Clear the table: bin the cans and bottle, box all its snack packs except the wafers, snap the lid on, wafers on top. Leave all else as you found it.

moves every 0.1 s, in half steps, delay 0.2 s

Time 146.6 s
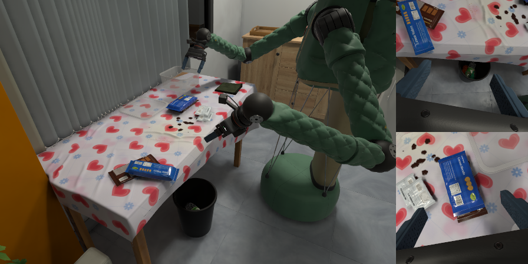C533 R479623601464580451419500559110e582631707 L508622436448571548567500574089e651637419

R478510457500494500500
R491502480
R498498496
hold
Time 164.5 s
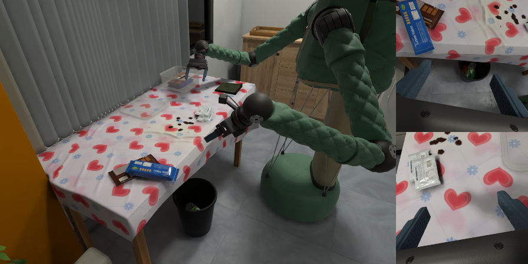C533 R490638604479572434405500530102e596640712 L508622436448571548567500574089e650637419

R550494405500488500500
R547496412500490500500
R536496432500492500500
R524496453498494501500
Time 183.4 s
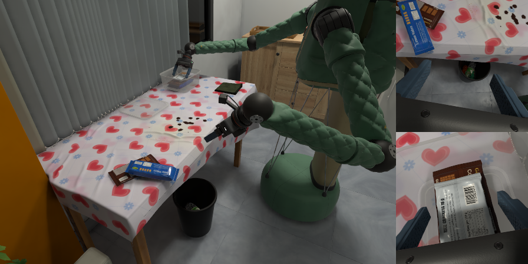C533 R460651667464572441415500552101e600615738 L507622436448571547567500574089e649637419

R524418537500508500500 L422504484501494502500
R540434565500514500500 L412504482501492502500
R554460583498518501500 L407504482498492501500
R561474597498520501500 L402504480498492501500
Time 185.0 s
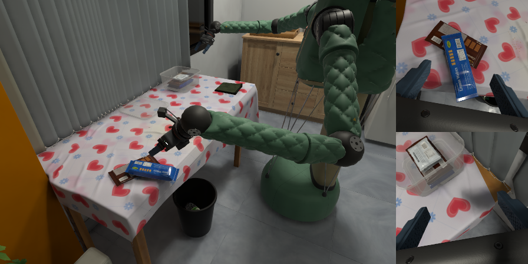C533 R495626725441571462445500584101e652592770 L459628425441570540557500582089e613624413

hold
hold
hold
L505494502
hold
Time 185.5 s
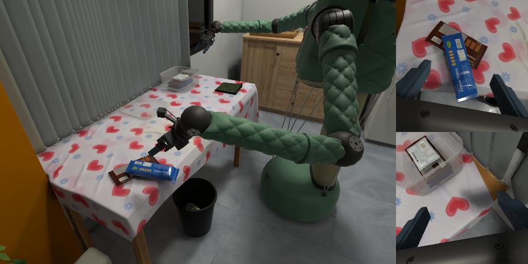C533 R495626725441571462445500584101e652592770 L459628425441570540557500582089e613624413

L504494503
hold
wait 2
L499512507500494500500
L494532512500486500500
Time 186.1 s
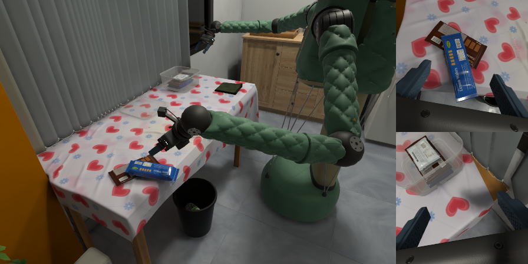C533 R495626725441571462445500584101e652592770 L460627426441570540557500582089e613624412

L490554520500476500500
L485564525498470501500
L482576528498466501500
L482578526500466500500e496550537
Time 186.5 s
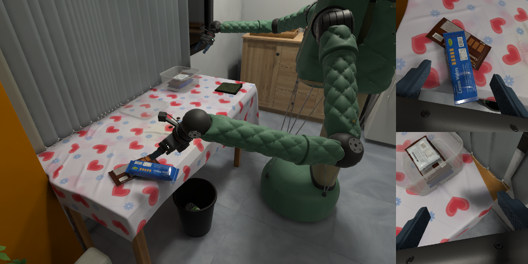C533 R495626725441571462445500584101e652592770 L458636428437570533546500589089e615629415

L477578526500468500500
R503498501 L472574524500474500500
L464562517
L461548512498494501500
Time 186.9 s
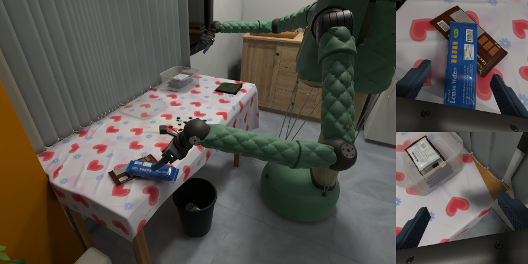C533 R495626725441571462445500584101e652592770 L452653434431571517524500597089e614639423

L469532508
L478522506
L490508502
hold
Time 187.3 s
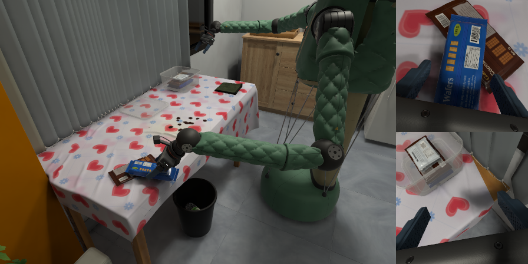C533 R495626725441571462445500584101e652592770 L445664436431571513519500598089e608642427

hold
L502496499500500500466
hold
hold
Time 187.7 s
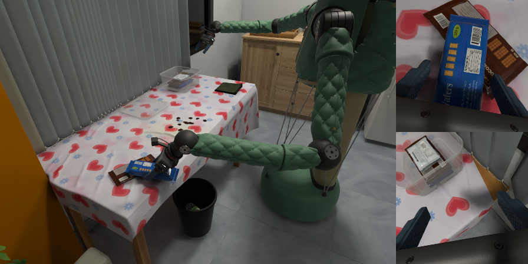C533 R495626725441571462445500584101e652592770 L444665437431571513519501598089e608642427

L503496501
L503494501
L503484501
L503470501
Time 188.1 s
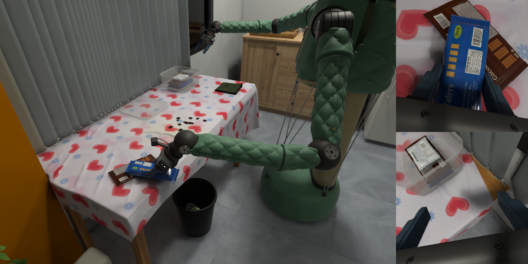C533 R495626725441571462445500584101e652592770 L444665436431571513519500598056e608642427

L503456501e487492500
L503450501
L503456501
L503466501
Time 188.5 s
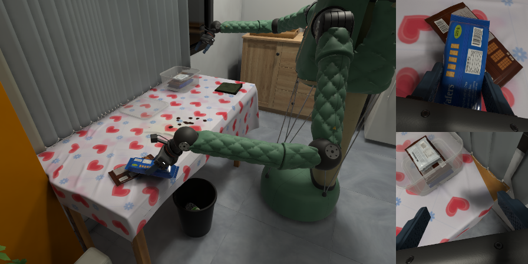C533 R495626725441571462445500584101e652592770 L444659436431571513519500598056e607640426

hold
L500490500
hold
L503494501
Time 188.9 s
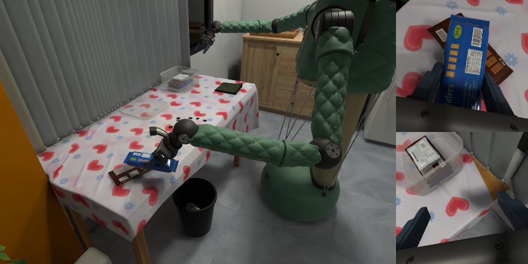C533 R495626725441571462445500584101e652592770 L444654437431571513519500598056e606638425

L502496504
L489496519
L471496536
L450494559501500497500
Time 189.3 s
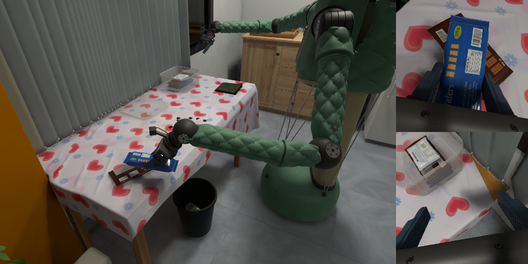C533 R495626725441571462445500584101e652592770 L443654437431571513519500598056e605638425

L438494576500500496500
L431494583497500495500e407508551
L432494585498500496500e407510560
L429494589500500496500e405508567
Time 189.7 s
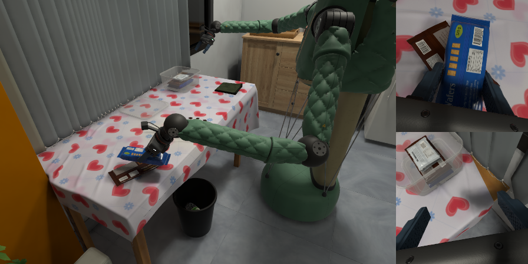C533 R495626725441571462445500584101e652592770 L432654450432573513519500598056e590639432

L430494586500500496500e406504569
L430496586500500496500e406502573
L431496583498500496500e410498576
L434504584498500496500e414498580
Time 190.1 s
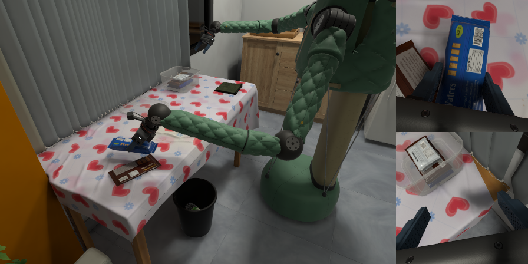C533 R495626725441571462445500584101e652592770 L414654470436576513519500598056e572640445

L439518577500500496500e425498580
L460536550e451504561
L482548524e478510542
L496550506
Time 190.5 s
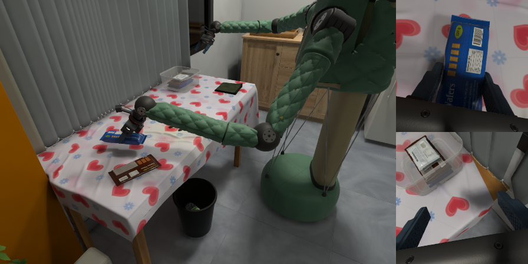C533 R495626726441571462445500584101e653592770 L402657485438578513519500598056e559640459

L502536499500500500532
L503518496
hold
hold
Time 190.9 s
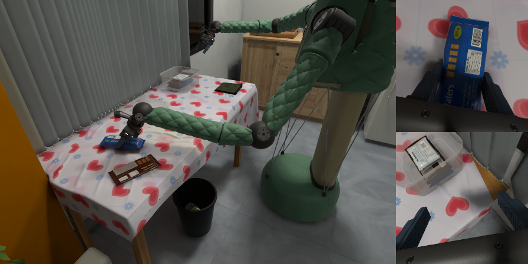C533 R495626726441571462445500584101e653591770 L401666487438578512519500598064e559642461

hold
hold
hold
hold
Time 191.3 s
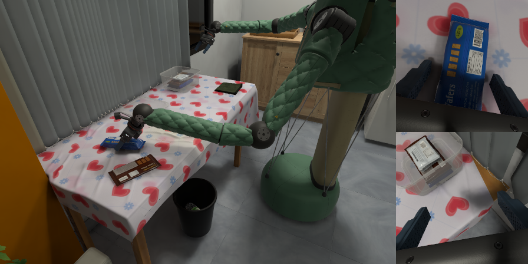C533 R495626726441571462445500584101e653591770 L401667487438578512519500598088e559642461

L501498497
hold
L501498497
hold
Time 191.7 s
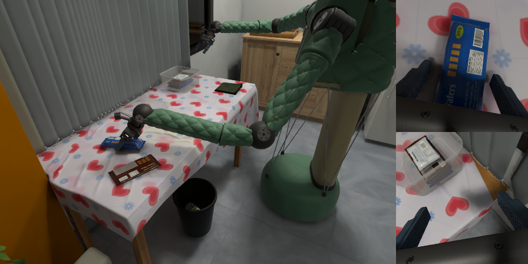C533 R495626726441571462445500584101e653591770 L400667486438578512519500598088e559642461

hold
L512476497
L523452493501498502522
L539428484499492503500
L550420474499486503500e521500475
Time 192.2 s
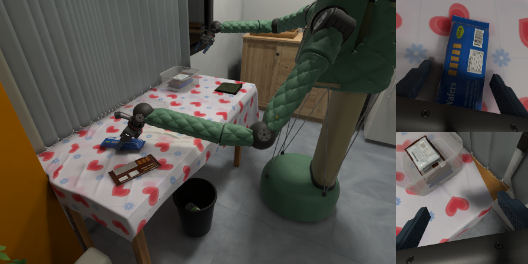C533 R495626726441571462445500584101e653591770 L403662486438577512519500598088e560641459

L555430463499476503500
L556446454500466504500
L554458450500462504500
L555462448498462505500e530500470
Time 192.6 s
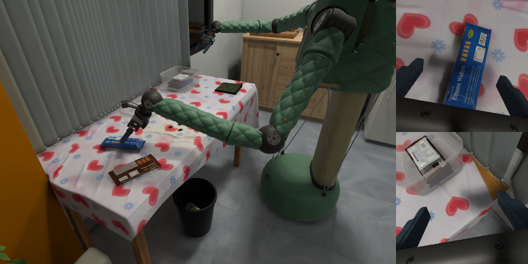C533 R496626726441571462445500584101e653592770 L414648479435576501502501600110e568642451

L554462446498462505500e528474447
L555462448498460505500e525452431
L556462449498462505500e519442429
L558462449498462505500e519436429
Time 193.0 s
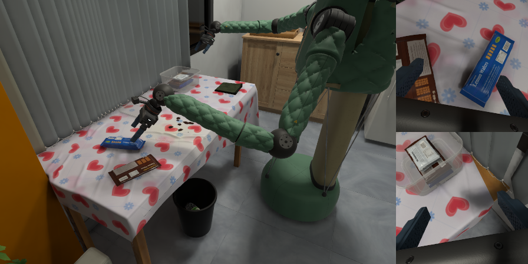C533 R495626726441571462445500584101e653592770 L425640468434573481474501597110e576638440

L554464450500462504500e513430434
L552466456500466504500e508426441
L541472465499472503500e504434452
L530480475499480503500e497446466
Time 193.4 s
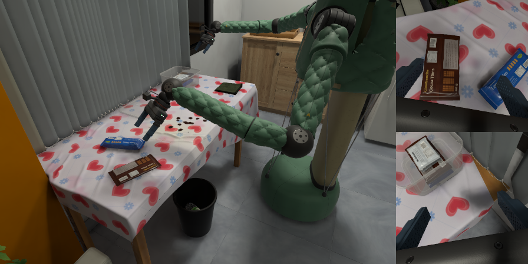C533 R495626726441571462445500584101e652592770 L436633458439570463449500586110e581622424

L516488486e493472486
Le492494502
hold
L503498501
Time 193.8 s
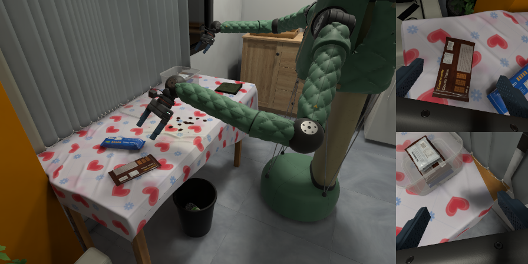C533 R495626726441571462445500584101e652592770 L440631454441569458441500581110e582614418

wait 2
L503496501
hold
L503496501
L503496501
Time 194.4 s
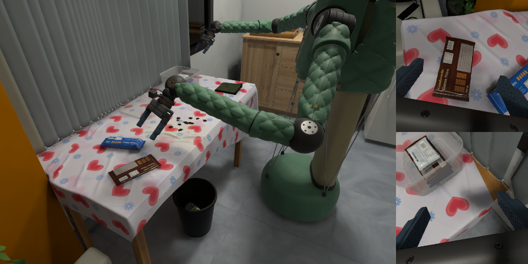C533 R495626725441571462445500584101e652592770 L440631454442569458442500581110e582614418

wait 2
L498514496
L494534492
L487556486500498500500
L483572482
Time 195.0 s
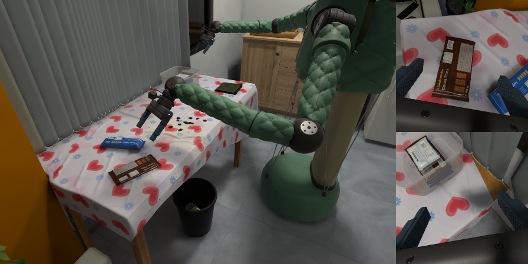C533 R495626726441571462445500584101e652592770 L439635454442569458442500581110e582615419

L480582481
L477588480e484508514
L474580477e479500512
L471568472
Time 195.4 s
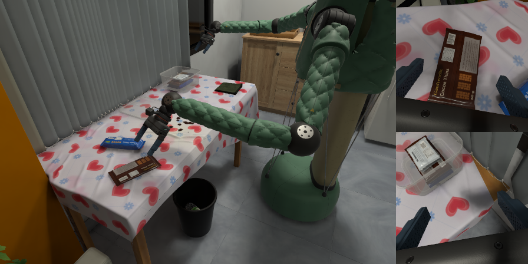C533 R495626725441571462445500584101e652592770 L434653450442569457441500581110e582620422

L471558476502500499500
L471540476
L475528481
L482520486
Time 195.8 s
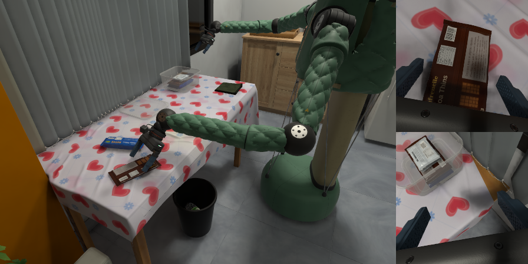C533 R495626725441571462445500584101e652592770 L427665444443570457440500580110e579622425

L492508493
hold
hold
L502496499500500500478
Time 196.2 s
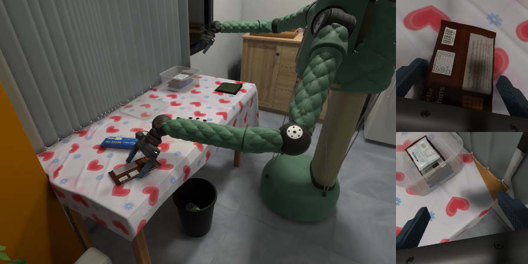C533 R495626725441571462445500584101e652592770 L425669442442570457441500580110e577623427

hold
hold
hold
L502494499
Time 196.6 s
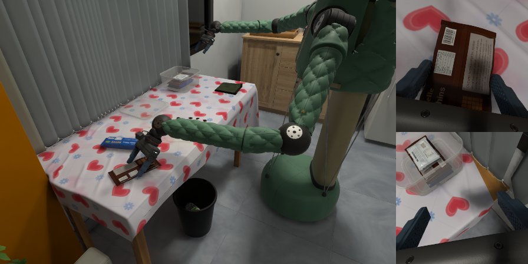C533 R495626725441571462445500584101e652592770 L425669442443570457441500580089e577623427

L502476499
L502452499
L502426499
L503414501
L503422501
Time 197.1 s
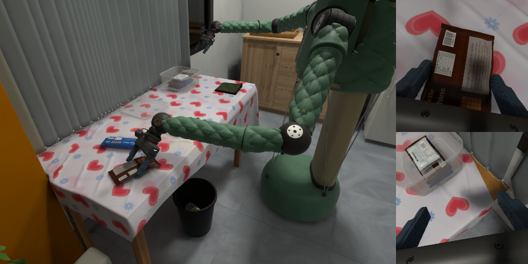C533 R495626725441571462445500584101e653592770 L425663442442570457441500580089e577620425

L503444501
L503470501
hold
hold
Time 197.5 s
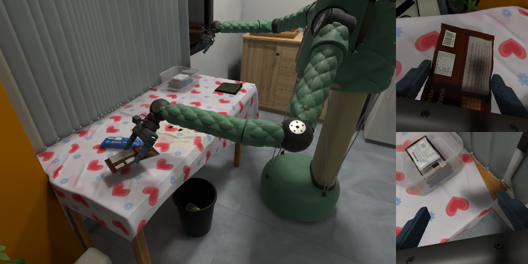C533 R495626725441571462445500584101e653592770 L425649442443570457441500580089e576616423

hold
hold
hold
L506494522499502503500
L509490547499506503500
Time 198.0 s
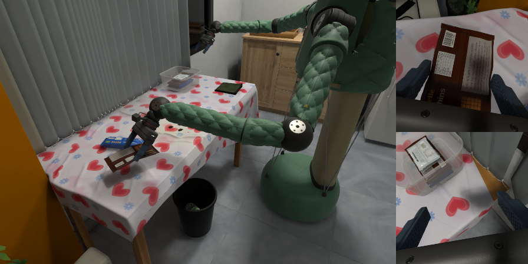C533 R495626725441571462445500584101e653592770 L425649442443570457441500580089e576616423

L512488576500512500500
L514486595500514500500
L517486607500516500500
L517486611500516500500
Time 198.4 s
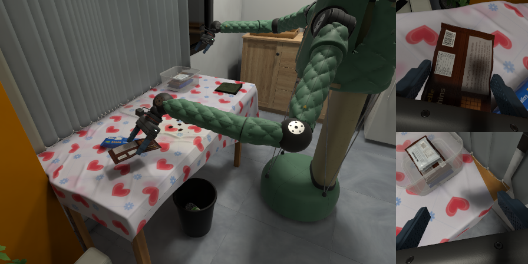C533 R495626725441571462445500584101e653592770 L427647457439569462447500584089e575618425

L517484611500518500500
L519486610500518500500
L517486607500516500500
L516486610502516499500
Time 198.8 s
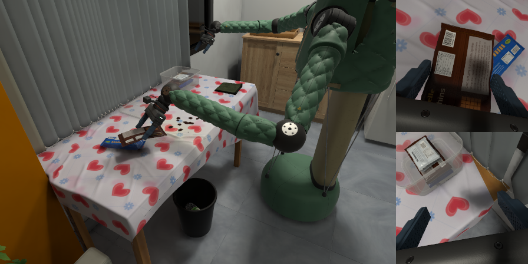C533 R495626726441571462445500584101e652592770 L430645480435569469458500591089e572622429

L517486611502516499500
L516486610500516500500
L518486609500516500500
L518486609500518500500
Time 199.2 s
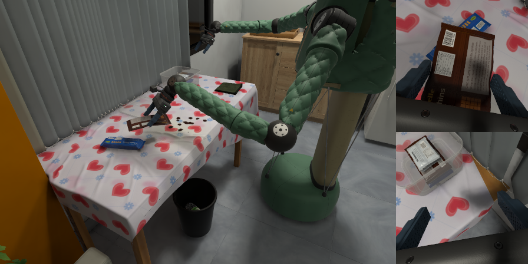C533 R495626726441571462445500584101e653592770 L433642504432570477468500595089e567627437

L518486609501518502500
L519488610501516502500
L516486610500516500500
L516488610502518499500
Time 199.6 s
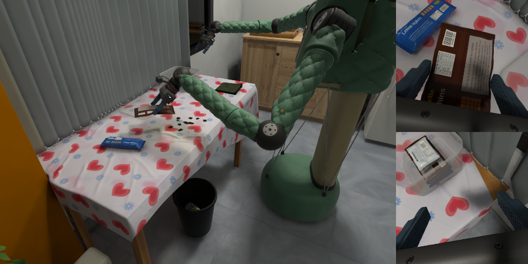C533 R495626726441571462445500584101e653592770 L437640527429569486480500598089e561632447

L517486607502518499500
L520488608500516500500
L518484609500516500500e461510563
L518488609500518500500e460506561
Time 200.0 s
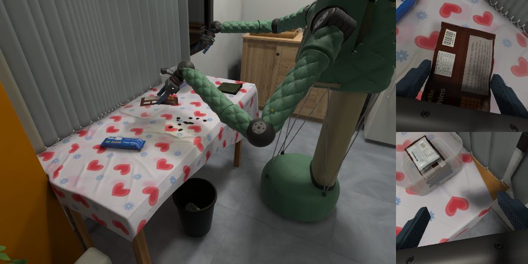C533 R495626726441571462445500584101e653591770 L440638551428570494493500600089e555636459

L518486609501518502500e461504563
L519490610502516499500e463506566
L517490607502516499500e464504568
L518492609500518500500e467504571
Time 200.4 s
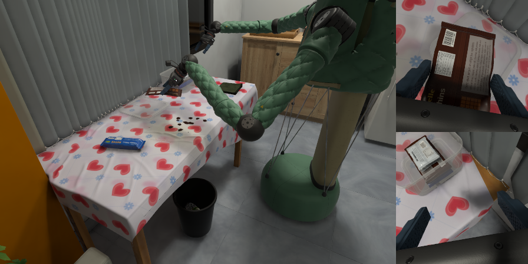C533 R495626726441571462445500584101e653592770 L444636575428570503505500600089e547636471

L521494610500518500500e469504574
L519496606502516499500e471504574
L519498610503516501500e461486567
L519496610501518502500e455472559
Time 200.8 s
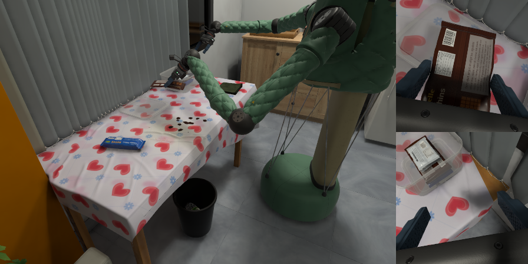C533 R495626726441571462445500584101e653591770 L448635598429570512517500599089e541637485

L520494608500518500500e461478567
L520496608502518499500
L521494610502518499500e467482575
L521496610500516500500e460466570
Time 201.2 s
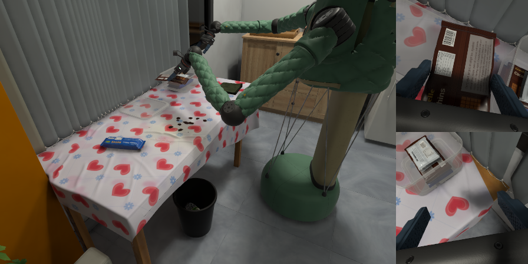C533 R495626726441571462445500584101e653592770 L451635622431570521529500596089e533633498

L519496606500516500500e469472574
L521496610502518499500
L519496606502518499500
L519498606501516502500
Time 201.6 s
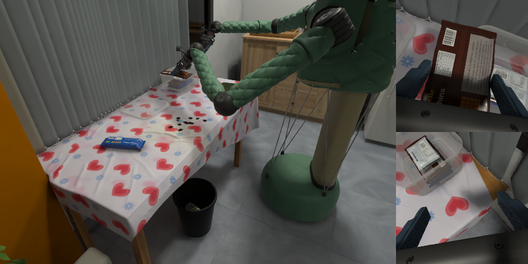C533 R495626726441571462445500584101e653591770 L455635646435570529541500591089e527628512

L519514597501514502500
L517534583500514500500
L510546549
L505552520503504501500
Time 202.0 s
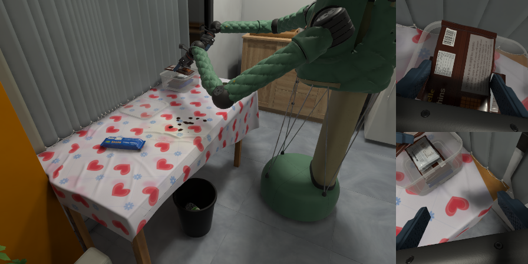C533 R495626726441571461445500584101e653591770 L459639667438570536551501586089e526628528

L504546503
L503532496500500500521
L503514496500500500500
L501504497
